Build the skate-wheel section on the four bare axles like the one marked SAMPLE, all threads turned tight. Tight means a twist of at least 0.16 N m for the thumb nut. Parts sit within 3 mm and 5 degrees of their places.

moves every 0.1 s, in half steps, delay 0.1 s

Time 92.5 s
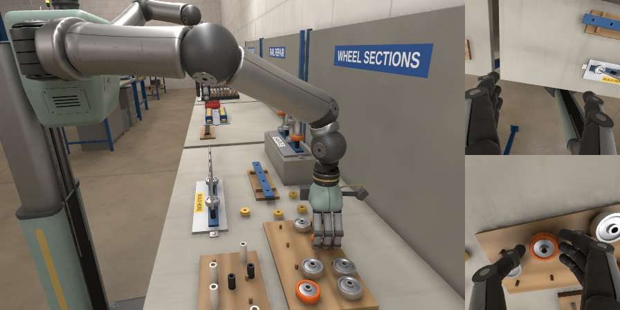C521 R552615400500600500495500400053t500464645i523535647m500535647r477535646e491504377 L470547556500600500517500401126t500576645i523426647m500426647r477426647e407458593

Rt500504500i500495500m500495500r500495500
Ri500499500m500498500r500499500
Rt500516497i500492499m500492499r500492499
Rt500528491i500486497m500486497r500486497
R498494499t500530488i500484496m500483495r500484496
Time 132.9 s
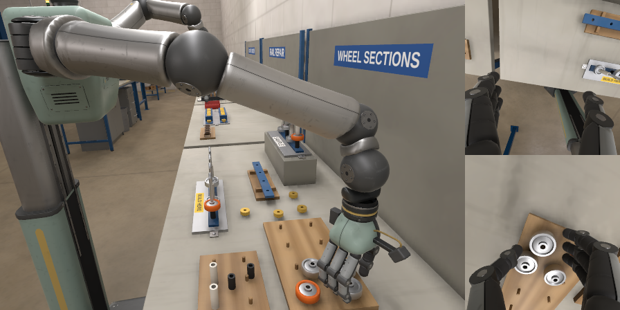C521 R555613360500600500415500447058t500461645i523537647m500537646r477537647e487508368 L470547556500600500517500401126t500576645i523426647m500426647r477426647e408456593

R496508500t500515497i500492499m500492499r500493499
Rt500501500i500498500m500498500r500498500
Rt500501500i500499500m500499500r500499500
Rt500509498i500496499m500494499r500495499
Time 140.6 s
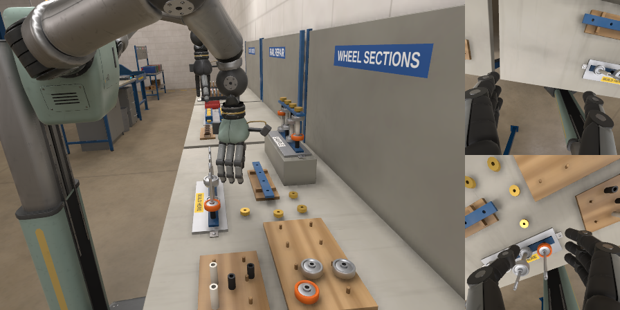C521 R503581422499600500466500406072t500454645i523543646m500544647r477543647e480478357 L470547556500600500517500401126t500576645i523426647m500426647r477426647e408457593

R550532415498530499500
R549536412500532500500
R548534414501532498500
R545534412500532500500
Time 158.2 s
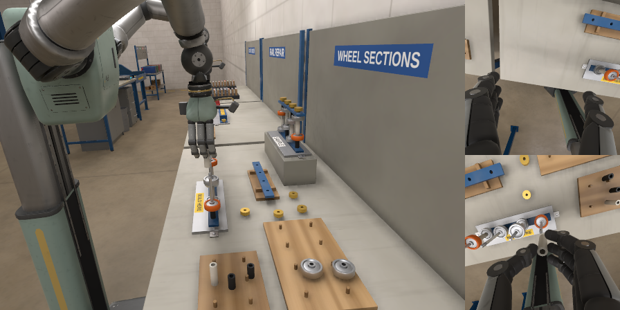C521 R480566431500600500490500401013t500484645i523513647m500515647r477514646e479466363 L470547557500600500517500401126t500576645i523426647m500426647r477426647e408457593

hold
hold
R502514501503500499500
R505530504503500497500
R504528502
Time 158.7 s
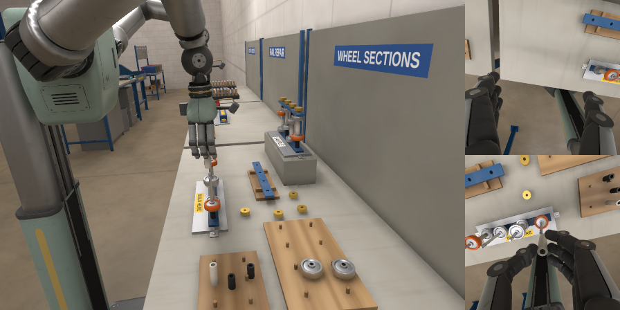C521 R481568431501600501490501401013t500484645i523513647m500515647r477514646e480469363 L470547557500600500517500401126t500576645i523426647m500426647r477426647e408457593

R500518500
R498518499
R496528498
R498544499500500500500m500499500
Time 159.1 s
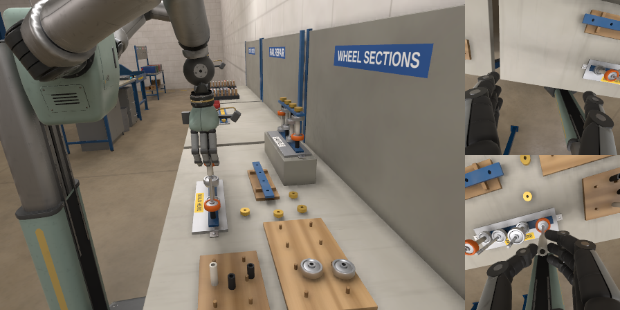C521 R481573432501600502490502401013t500484645i523513647m500515647r477514646e481472364 L470547557500600500517500401126t500576645i523426647m500426647r477426647e408457593

R498558499497500501500
R498566499e521536524
R498564499499500502500
R499554497
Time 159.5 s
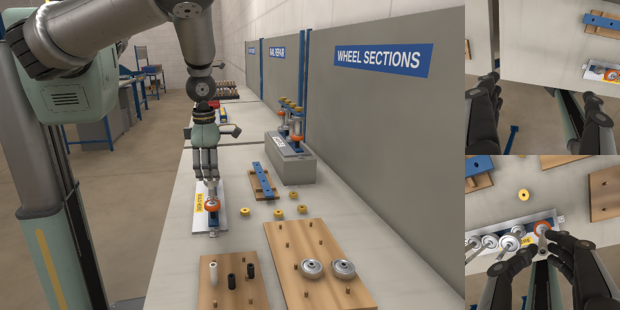C521 R481586432500600500490500401013t500484645i523513647m500515647r477514646e486480368 L470547557500600500517500401126t500576645i523426647m500426647r477426647e408457593

R497540497
R498522499
hold
hold
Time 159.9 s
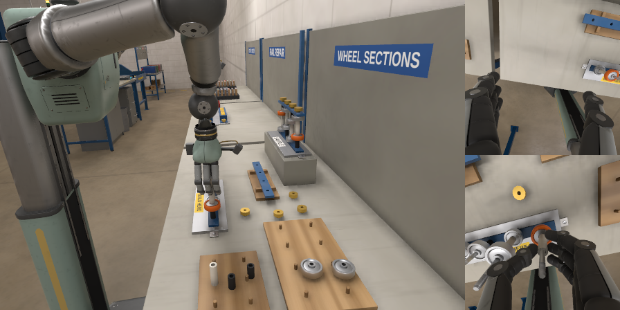C521 R481594432500600500490500401013t500484645i523513647m500515647r477514646e487484369 L470547557500600500517500401126t500576645i523426647m500426647r477426647e408457593

hold
R499498497m500499500
R499496497t500501500m500499500
Rt500499500i500501500m500501500r500501500
hold
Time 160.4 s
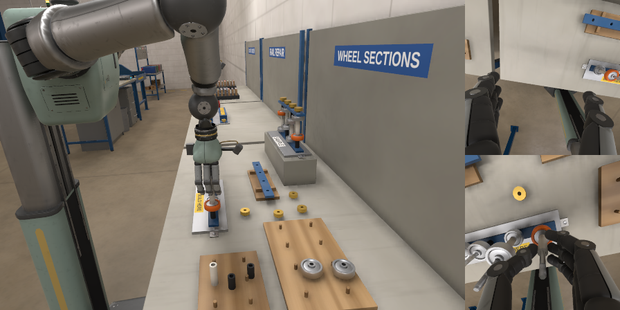C521 R481594432500600500490500401013t500484645i523513647m500515647r477514646e487484369 L470547557500600500517500401126t500576645i523426647m500426647r477426647e408457593

R496496498t500498500i500502500m500502500r500502500
R496488498t500498500i500502500m500502500r500502500
R498462499t500495500i500507500m500505500r500506500
R498434499t500492500i500510500m500508499r500509500
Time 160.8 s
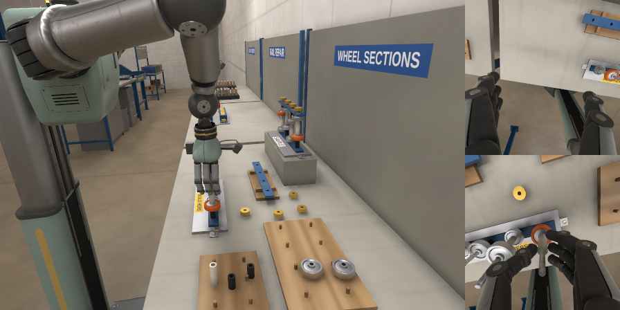C521 R481592432500600500490500401017t500482645i523515647m500517647r477516646e486481368 L470547557500600500517500401126t500576645i523426647m500426647r477426647e408457593

R497416497t500489500i500512500m500510499r500511500e480444485
R496412488500502500500t500490500i500510500m500509500r500509501
R499434461500506500500r500506500
R502464432500512500500m500503500r500503500
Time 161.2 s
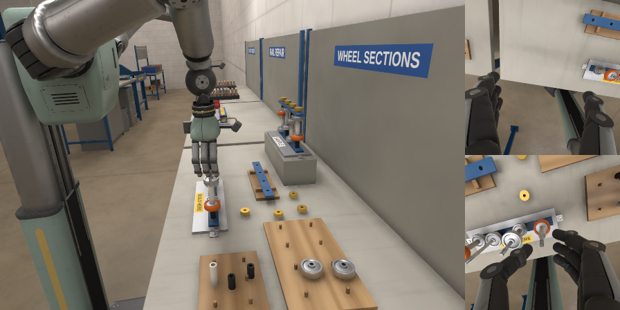C521 R481574430501600500489501401037t500472645i523527647m500527647r477526647e480471361 L470547557500600500517500401126t500576645i523426647m500426647r477426647e408457593

R506502412500516500500
R506534407499518502500
R505550409499522502500e453542431
R506552412500524500500e448538438
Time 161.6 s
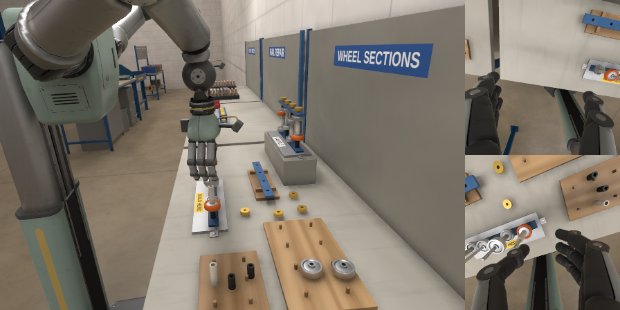C521 R482577412500600501476500403041t500470645i523529647m500529647r477528646e468478343 L470546556500600500517500401126t500576645i523426647m500426647r477426647e408457593

R505552414498524499500e447544439
R503550415498524499500e444546442
R503548413498524499500
R503544413500520500500
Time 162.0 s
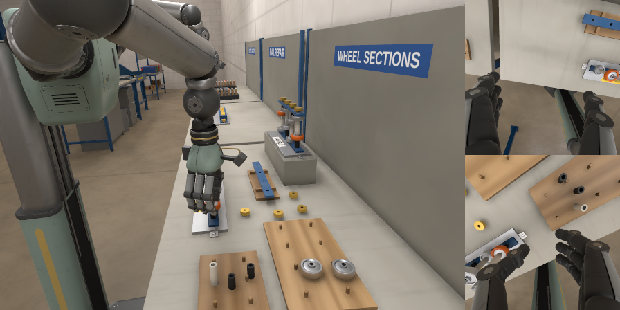C521 R484588393500600500458500409041t500470645i523529647m500529647r477528646e455488330 L470546556500600500517500401126t500576645i523426647m500426647r477426647e408457593

R504540417500516500500
R503532424499512497500e444538468
R502524436498508499500e454534475
R500518448498506499500e466518482
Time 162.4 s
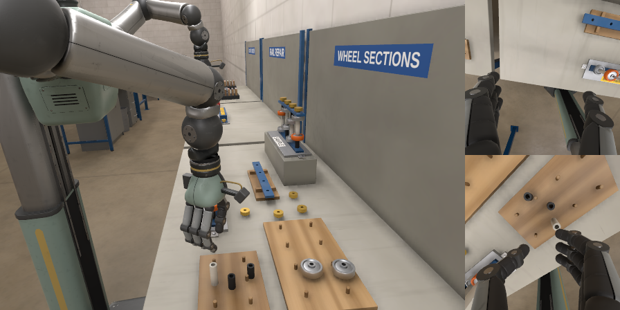C521 R485597375500600500448500414041t500470645i523529647m500529647r477528646e442496322 L470547556500600500517500401126t500576645i523426647m500426647r477426647e408457593

R501508472e484504491
R501500492
hold
hold
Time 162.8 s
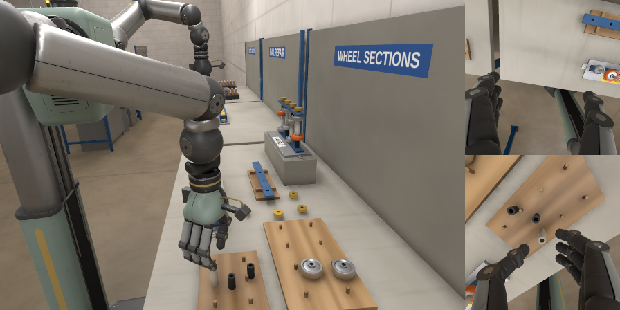C521 R486599369500600500447500415041t500470645i523529647m500529647r477528646e440497321 L470546556500600500517500401126t500576645i523426647m500426647r477426647e408457593

R497498501
hold
R496498500
R497498503
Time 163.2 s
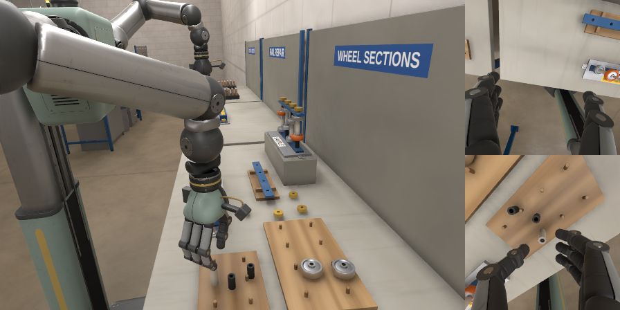C521 R486598370500600500447500415041t500470645i523529647m500529647r477528646e439497321 L470546556500600500517500401126t500576645i523426647m500426647r477426647e408457593

hold
hold
hold
R497522501t500504500i500496500m500497500r500497500
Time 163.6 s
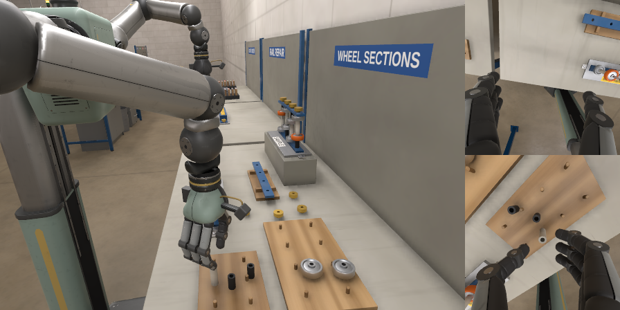C521 R486598370500600500447500415041t500470645i523529647m500529647r477528646e440497321 L470546556500600500517500401126t500576645i523426647m500426647r477426647e408457593

R497542501t500507500i500493500m500493500r500493500
R497542501t500510500i500490500m500490500r500490500
R499532502t500512500i500488500m500488500r500489500e508512506
R498518499t500504499i500497499m500498499r500498499
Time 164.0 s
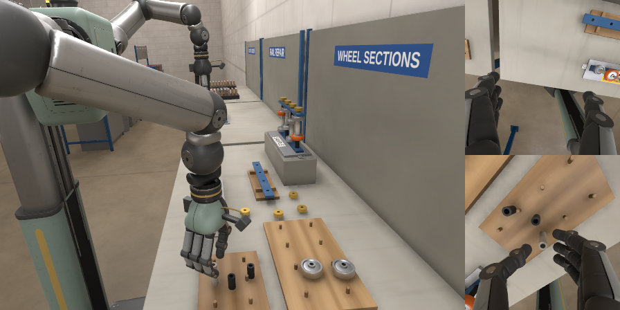C521 R486606370500600500447500415028t500477645i523521647m500522647r477521647e443498323 L470546556500600500517500401126t500576645i523426647m500426647r477426647e408457593

R498508499t500514495i500492498m500493498r500493498
R497502501t500502500i500498500m500498500r500498500
Rt500502501i500497501m500497501r500497501
Rt500500501i500500501m500499500r500501500
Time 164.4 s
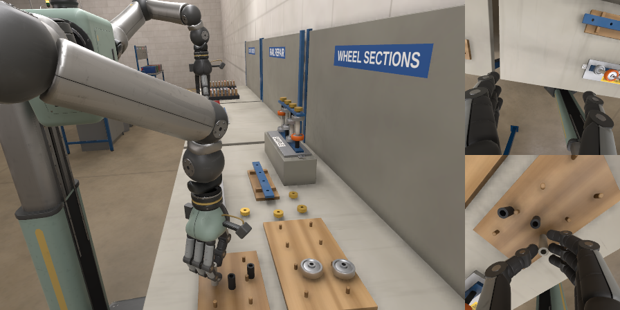C521 R486608370500600500447500415014t500485643i523515646m500516646r477516646e443499323 L470546556500600500517500401126t500576645i523426647m500426647r477426647e408457593

Rt500515494i500492497m500492497r500492497
R498494499t500526487i500485494m500486495r500486495
R498488499t500521489i500488495m500487495r500489496
R497476501t500513494i500494498m500487496r500495499
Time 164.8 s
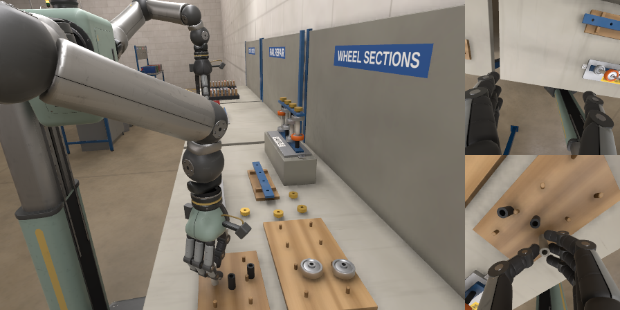C521 R486608370500600500447500415009t500492642i523506643m500519647r477507643e442499323 L470546556500600500517500401126t500576645i523426647m500426647r477426647e408457593

R500462506t500504499i500501501m500486496r500501501
R502446531500498500500t500499502i500505503m500487497r500504503
R504434560500494500500t500497502i500506503m500489497r500505503
R506436580500492500500t500497501i500506502m500491497r500505502
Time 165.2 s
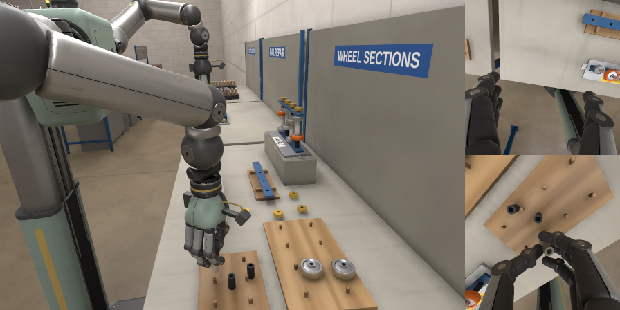C521 R486599374500600500448500415010t500491643i523505644m500519648r477507644e445497323 L470546556500600500517500401126t500576645i523426647m500426647r477426647e408457593

R506442591500490500500t500498500r500504501e571464538
R505448593500488500500t500498500i500503501m500494498r500504501e577460549
R504452595500488500500t500499500i500502501m500496499e581462561
R501454598502486501500i500502501e577462566
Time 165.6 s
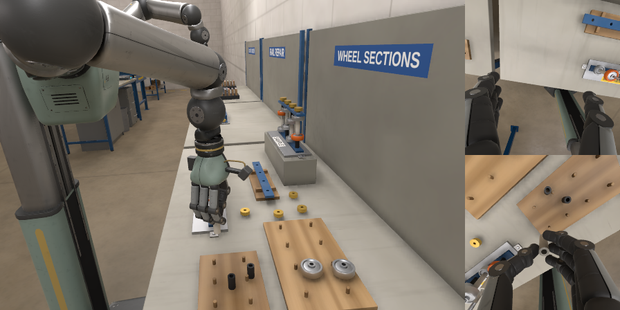C521 R488586394501600500455500411012t500486644i523510645m500516647r477512646e461489334 L470547556500600500517500401126t500576645i523426647m500426647r477426647e408457593

R498456599502484501500r500502500e573452575
R498458599500482500500m500498499e569442585
R498460601500482500500e562442590
R494462599500482500500i500501500e553454591
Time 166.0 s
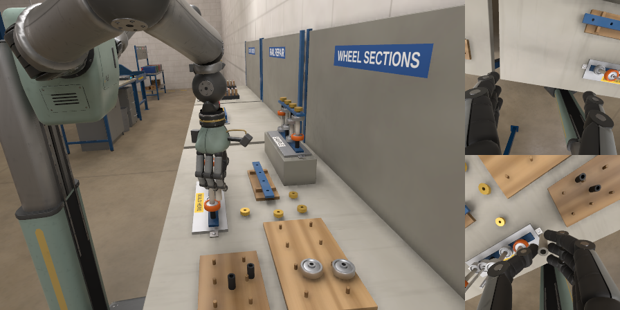C521 R488577416501600500466500406013t500485644i523511646m500515647r477514646e476477352 L470547556500600500517500401126t500576645i523426647m500426647r477426647e408457593

R491464600502482501500t500501500e546466593
R489466599502484501500t500502500m500497499r500499500e540468592
R486470602502484501500t500503499i500499500e531454604
R480474602500486500500m500496499e523456607
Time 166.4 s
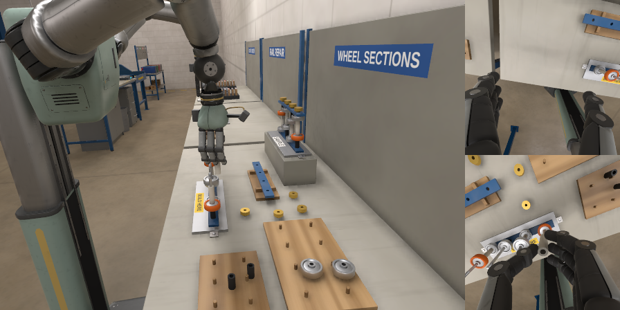C521 R486570438500600500479500402013t500485645i523512646m500515646r477514646e484468373 L470546557500600500517500401126t500576645i523426647m500426647r477426647e408457593

R477478599500488500500t500502499m500497499e518470598
R473484593502490501500t500501500
R470490583503492499500i500501500r500501500
R470496568503494499500t500500501m500498499
